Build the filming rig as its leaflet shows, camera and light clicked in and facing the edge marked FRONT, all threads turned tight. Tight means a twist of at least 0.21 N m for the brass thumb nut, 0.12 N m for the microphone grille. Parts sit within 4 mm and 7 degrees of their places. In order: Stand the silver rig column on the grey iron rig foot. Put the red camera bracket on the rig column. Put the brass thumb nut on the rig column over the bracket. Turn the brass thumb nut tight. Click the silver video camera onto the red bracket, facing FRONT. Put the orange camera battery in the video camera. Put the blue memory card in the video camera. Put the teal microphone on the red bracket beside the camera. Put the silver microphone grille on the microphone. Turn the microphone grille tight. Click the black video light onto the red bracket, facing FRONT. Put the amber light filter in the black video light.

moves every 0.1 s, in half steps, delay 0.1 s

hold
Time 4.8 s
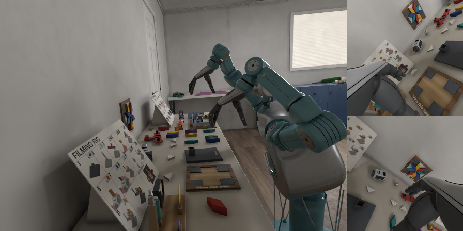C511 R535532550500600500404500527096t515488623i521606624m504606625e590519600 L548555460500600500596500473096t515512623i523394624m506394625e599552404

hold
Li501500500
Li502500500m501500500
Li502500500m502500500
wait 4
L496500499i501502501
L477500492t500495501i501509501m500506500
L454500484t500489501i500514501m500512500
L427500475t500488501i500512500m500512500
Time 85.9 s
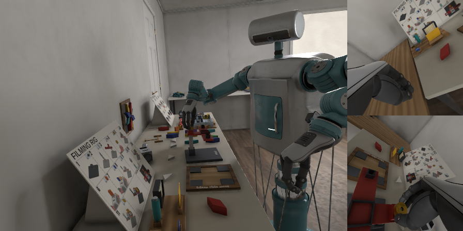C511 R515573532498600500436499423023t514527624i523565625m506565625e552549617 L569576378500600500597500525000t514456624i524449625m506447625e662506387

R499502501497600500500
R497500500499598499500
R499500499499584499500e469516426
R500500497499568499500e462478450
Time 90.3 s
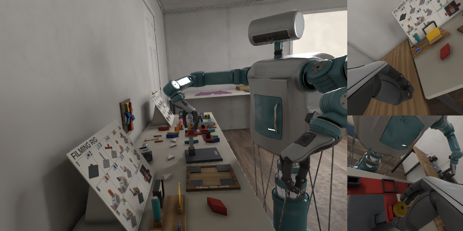C511 R515573532498600499577501437039t515520624i524574626m506574625e537517604 L569577378500600499597500525000t514456624i524449625m506447625e662506387

R500502500504396501500e475488407
R500502500503398503500
R500500500503398503500e490486427
R500500500504398501500e494472431
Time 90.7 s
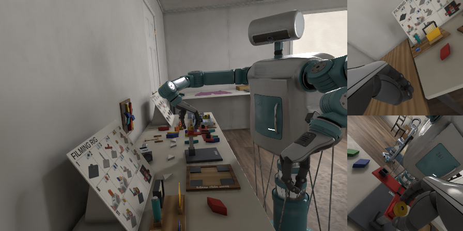C511 R515573532498600499600502507039t515520624i524574626m506574625e531516586 L569576378500600499597500525000t514456624i524449625m506447625e662506387

R497500500504426501500
R499498501501468501500
hold
R499500501
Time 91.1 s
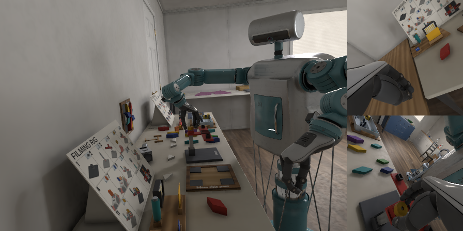C511 R515573532498600500588502548039t515520624i524574626m506574625e530513576 L569577378500600500597500525000t514456624i524449625m506447625e662506387

Rt500502500i500498500m500499500
Rt500505500i500494500m500495500
R500498500t500505500i500494500
Rt500505500i500494500m500495500
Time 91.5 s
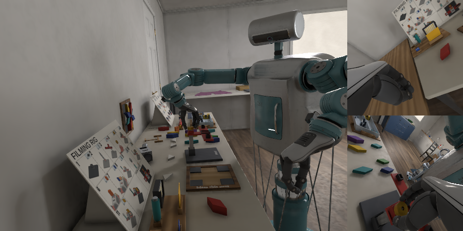C511 R515573532498600500588502548033t515523624i524570626m506571625e530513576 L569577378500600500597500525000t514456624i524449625m506447625e662506387

Rt500504500i500494500m500495500
Rt500504500i500498500m500499500
Rt500502499i499497499m500499499
R500502500t501514497i499493498m500494498
Rt502523493i498487496m499488496
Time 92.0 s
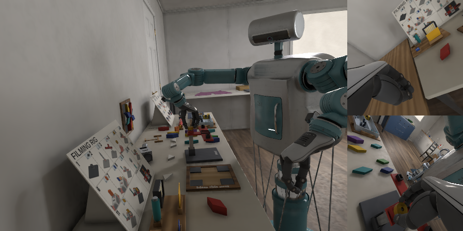C511 R515573532498600500588502548026t515527624i524566626m506568625e530513576 L569576378500600499597500525000t514456624i524449625m506447625e662506387

Rt503528490i498485495m499487495
hold
R500502500500530500500t502527490i498484495m500486495e500498511
R500502500499572499500
R500502500497596500500
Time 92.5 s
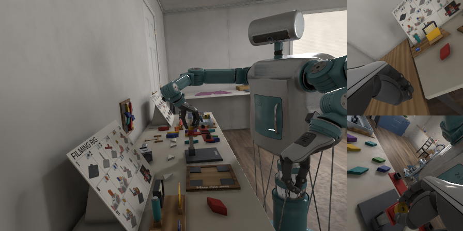C511 R515573532498600500594502534023t515528624i525565625m506567625e530512577 L569577378500600500597500525000t514456624i524449625m506447625e662506387

R500502500497602500500e510502573
R500502500497604500500
R500502500497604500500
R500502500497602500500e530496590
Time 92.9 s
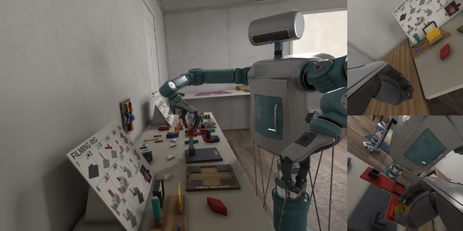C511 R515573532497600500592503460023t514528624i525564625m507568625e533513592 L569576378500600500597500525000t514456624i524449625m506447625e662506387

R500502500496602499500
R499502499496604499500t505527490e539486578
R499502501497604500500
R499502501497594500500
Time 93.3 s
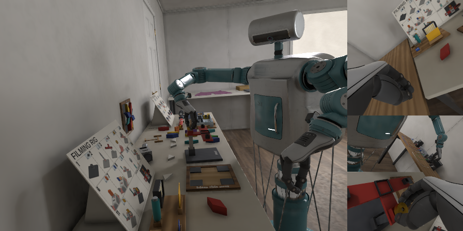C511 R515573532498600500538501408023t515528624i525564625m507567625e540512610 L569577378500600500597500525000t514456624i524449625m506447625e662506387

R499502499497582500500e529464536
R499502499499576499500e523448516
R500502500499570499500
R500502500499566499500e510490512
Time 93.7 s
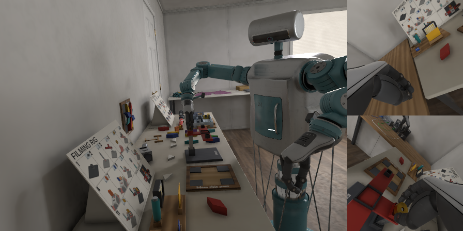C511 R515573532498600500479500402023t516528624i525564625m507567625e547504618 L569576378500600500597500525000t514456624i524449625m506447625e662506387

R500502500499564499500e502526513
R497502500499572499500e496538507 Le500500500
R496502502499584501500
R496502502499594501500
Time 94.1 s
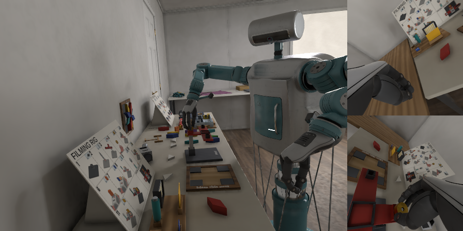C511 R516573532499600500434499424023t516528624i525564625m506567625e548506620 L569576378500600499597500525000t514456624i524449625m506447625e662506387

R497502500497600500500
R497502500497602500500e454498426
R497500500499604501500
R497502500500606500500e455498399
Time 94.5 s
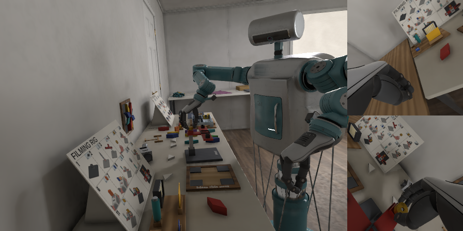C511 R515573532498600499401498487023t516528624i525564625m506567625e540508610 L569576378500600499597500525000t514456624i524449625m506447625e662506387

R497502500499604499500
R500502500499604499500e474494409
R501502501500604500500e485466406
R500502500500604500500e496448408
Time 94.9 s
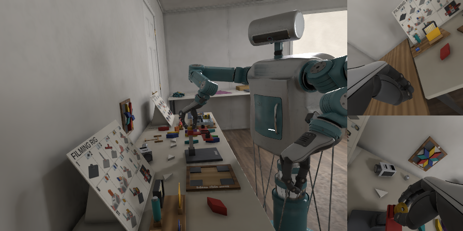C511 R515573532498600499420499560023t516528624i525564625m506567625e533507590 L569577378500600499597500525000t514456624i524449625m506447625e662506387

R500502500500604500500e504452418
R500502500499584501500e506468439
R500502500499544501500
hold
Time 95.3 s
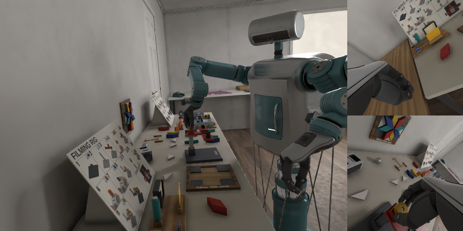C511 R515573532498600500469499595023t516528624i525564625m506567625e533498573 L569577377500600499597500525000t514456624i524449625m506447625e662506387

hold
R500500500t502523492i497488496m499489496
Rt501509498i499495499m500496499
Rt500499500i500501500m500501500
R500502500500492500500t500499500
R500502500501458499500t500499500i500502500m500502500
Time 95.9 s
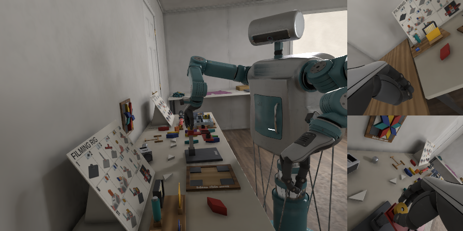C511 R515573532497600500474500597026t516526624i525566626m506568625e533498573 L569577378500600500597500525000t514456624i524449625m506447625e662506387

R499502501501420499500t500498500i500502500m500502500e508476532
R499500501501400501500t500495500i500506500m500505500
R501498501501396501500t499493500i499507500m500506500
R501498499503398500500m500503500e515484577
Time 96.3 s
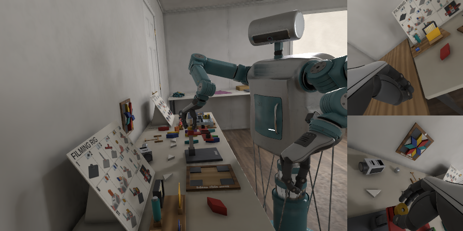C511 R515573532498600500425498566034t516522625i525570626m506572625e534494579 L569577378500600500597500525000t514456624i524449625m506447625e662506387

R500500500501398499500t499498500
R500500500501398499500
R500500500501398501500t500501500e529528608
R500500500501398501500e535544611
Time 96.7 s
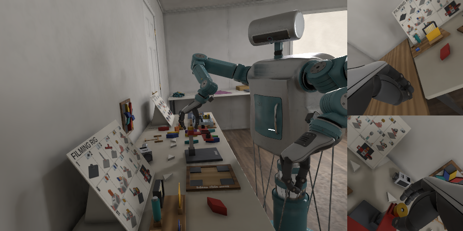C511 R515573532498600500400498496041t515519625i524574626m506574625e538493597 L569576378500600500597500525000t514456624i524449625m506447625e662506387

R499500501500400500500
R499500501500408500500
R500500500501416499500
R500502500501424499500e516476512
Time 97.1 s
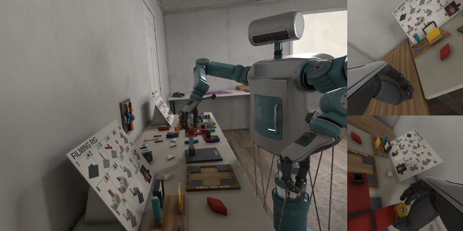C511 R516573532498600500427499432040t515519625i524574626m506574625e546499616 L569576378500600500597500525000t514456624i524449625m506447625e662506387

R497500500500434500500
R497498500500442503500e502508507
R497498500501442501500e495540511
R499502501503436500500
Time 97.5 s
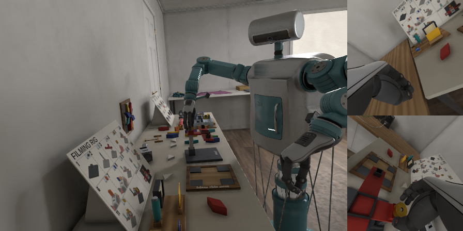C511 R515573532498600500466499406040t515519625i524574626m506574625e548497617 L569576377500600500597500525000t514456624i524449625m506447625e662506387

R500502500500430500500
R501500499500424500500
R501500499501414501500
R501500499503402500500e460522440
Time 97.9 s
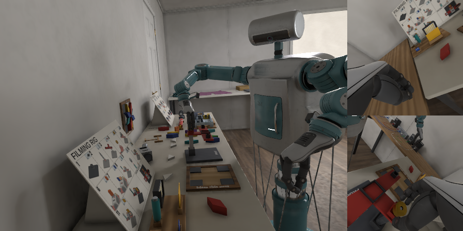C511 R515573533498600500518500402040t515519625i524574626m506574625e544507616 L569576378500600499597500525000t514456624i524449625m506447625e662506387

R500500500503398500500
R499500499501396501500
R500500500501396501500e464508410
R501500501503396500500
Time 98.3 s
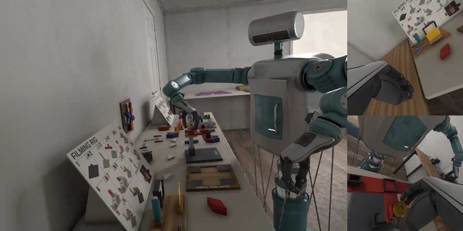C511 R515573532498600499580501441040t515519625i524574626m506574625e536512602 L569576378500600499597500525000t514456624i524449625m506447625e662506387

R500500500504398501500e478498410
R500502500504398501500
R499500501503396503500e490492424
R499500501503404503500
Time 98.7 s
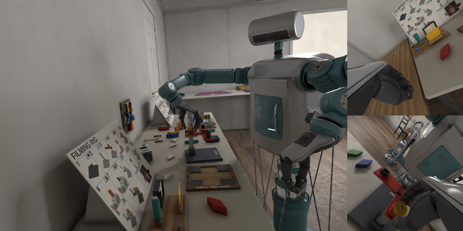C511 R515573532499600499599501512040t515519625i524574626m506574625e531513584 L569576378500600499597500525000t514456624i524449625m506447625e662506387

R497500500503440503500
R500500500501478501500
hold
hold
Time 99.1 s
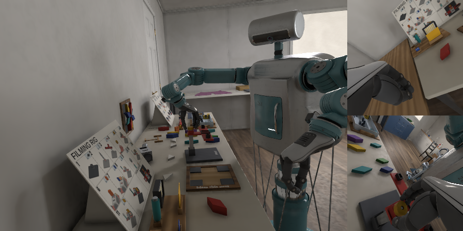C511 R515573532498600499588502547040t515519625i524574626m506574625e530512576 L569577378500600500597500525000t514456624i524449625m506447625e662506387

Rt500503500i500496500m500497500
Rt500506500i500494500m500495500
Ri500493500m500495500
Rt500505500i500493500m500495500
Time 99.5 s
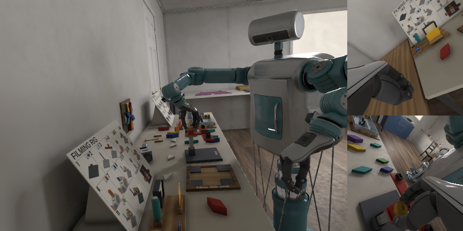C511 R515573532498600499588502547032t515523625i524570626m506570625e530511576 L569577378500600500597500525000t514456624i524449625m506447625e662506387

Rt500505500i500493500m500495500
Rt500502500i499498500m500499500
Rt501510497i499494498m500496498
Rt502521493i498489496m500491496
Rt503528489i498484494m499486494
R500500500500506500500t503527490
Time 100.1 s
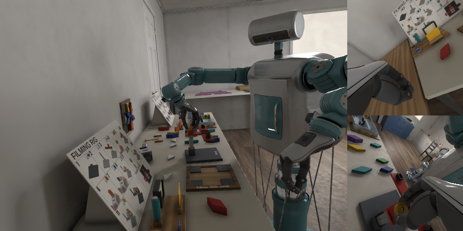C511 R515573532498600499588502547025t515527624i524565626m506567625e530511576 L569577378500600499597500525000t514456624i524449625m506447625e662506387

R500500500500542500500m499486495
R500500500499580499500i497485495e504502545
R500500500497598500500t503524492i497486496m500488496
R500500500497602500500t502519495i498489497m501491497
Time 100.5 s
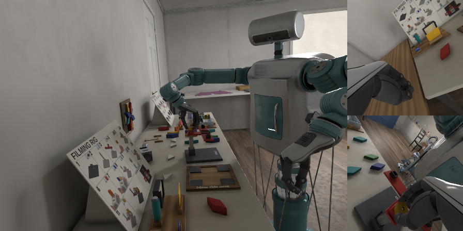C511 R515573532498600500598502519023t515528624i525565625m505566625e531512580 L569577378500600500597500525000t514456624i524449625m506447625e662506387

R500500500497604500500t502522493i497487496m501489496e518496583
R499500501497604500500t503525491i497486495m500488495
R500500500497602500500t503528490i497485495m499487495
R500500500497602500500e536492584
